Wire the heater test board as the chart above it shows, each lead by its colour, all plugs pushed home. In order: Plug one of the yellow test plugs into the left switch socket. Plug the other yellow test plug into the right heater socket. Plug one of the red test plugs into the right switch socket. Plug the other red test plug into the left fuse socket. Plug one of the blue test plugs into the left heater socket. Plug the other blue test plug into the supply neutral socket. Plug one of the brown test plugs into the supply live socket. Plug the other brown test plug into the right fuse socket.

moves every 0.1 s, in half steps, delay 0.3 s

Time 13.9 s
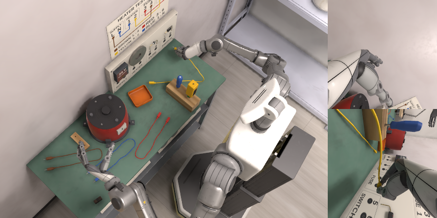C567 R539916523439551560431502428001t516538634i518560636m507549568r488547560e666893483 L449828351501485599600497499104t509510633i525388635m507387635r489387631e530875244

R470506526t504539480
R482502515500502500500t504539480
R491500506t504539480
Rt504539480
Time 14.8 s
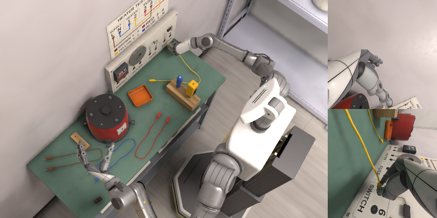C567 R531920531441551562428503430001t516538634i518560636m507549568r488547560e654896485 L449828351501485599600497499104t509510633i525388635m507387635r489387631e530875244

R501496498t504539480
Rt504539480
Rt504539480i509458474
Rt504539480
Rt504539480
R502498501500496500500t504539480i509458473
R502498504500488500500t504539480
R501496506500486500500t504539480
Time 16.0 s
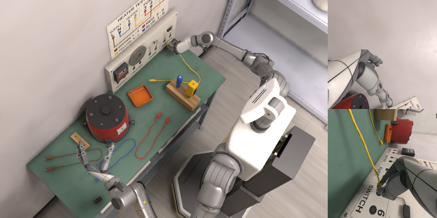C567 R531919532437552558434503425001t516538634i518560636m507549568r488547560e652895485 L449828351501485599600497499104t509510633i525388635m507387635r489387631e530875244

R493498507t504539480
R493500507t504539480
R491500506t504539480
R491500506t503539480
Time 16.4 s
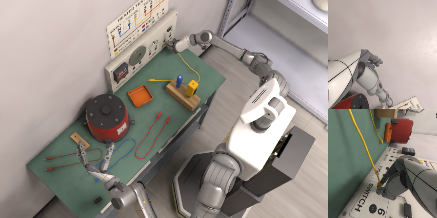C567 R529920534437552558434503425000t516538634i518560636m507549568r488547560e650895486 L449828351501485599600497499104t509510633i525388635m507387635r489387631e530875244

Rt503539480
Rt503538480
Rt503538480
Rt503538481
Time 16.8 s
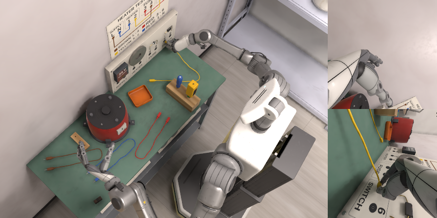C567 R528920535437552558434503425000t517538634i518560636m507549568r488547560e649895486 L449828351501485599600497499104t509510633i525388635m507387635r489387631e530875244

R495500504t503538481
R490500508t503538481
R488500512t503538481
R484500514t503538481
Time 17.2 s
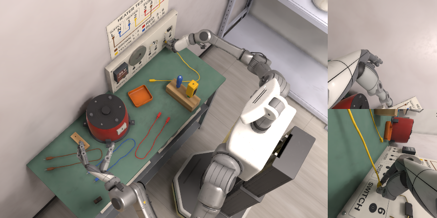C567 R528920535437552558434503425000t517538633i518560636m507549568r488547560e649895486 L449828351501485599600497499104t509510633i525388635m507387635r489387631e530875244

R484502514t503538481
Rt505539479i509459474
Rt505539480
Rt505539480
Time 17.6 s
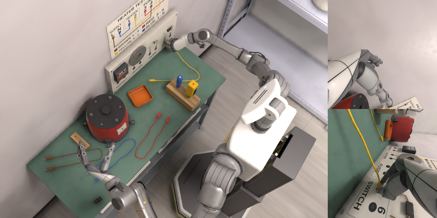C567 R527920536437552558434503425000t517538633i518560636m507549568r488547560e647895487 L450828351501485599600497499104t509510633i525388635m507387635r489387631e530875245

Rt505539480
R493502507t502521492i504477490
R498500503t500500499i500499500
R500498500t500499500i500501500
R503498499500500500500
R508494495t500501500i500501500
R514484490t500501500i500501500
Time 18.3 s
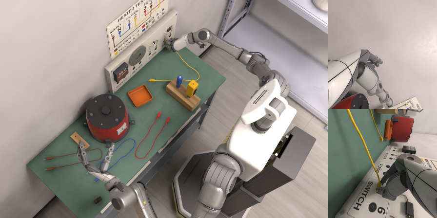C567 R527920536437552558434503425003t516536633i518560636m507549568r488547560e647895487 L449828351501485599600497499104t509510633i525388635m507387635r489387631e530875245

R517476484t499497499i499505499m500500501e516496501
R519474484t499493500i499511499m500501504r500498505e519496500
R516478486t498490500i498513499m500498507r500499505
R510484492i499510500m500498509r500499506
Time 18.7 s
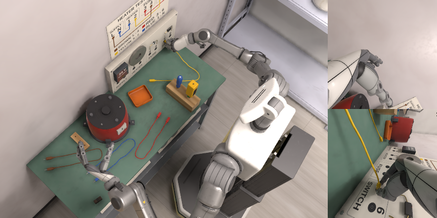C567 R528918535437552558434503425004t516535634i518562636m507549568r488547560e650894487 L449828351501485599600497499104t509510633i525388635m507387635r489387631e530875244

R506490494t499497500m500499505r501499506
R504496498
Rm500500502r501498504
Rm500499504r500499502
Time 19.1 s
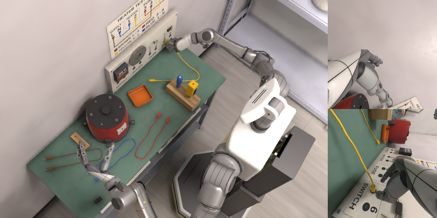C567 R531914532437552558434503425019t515526634i516575635m507547576r489546566e654893487 L449828351501485599600497499104t509510633i525388635m507387635r489387631e530875244

hold
R501498498
R496496488497496501500
R485492472496488500500e491490511
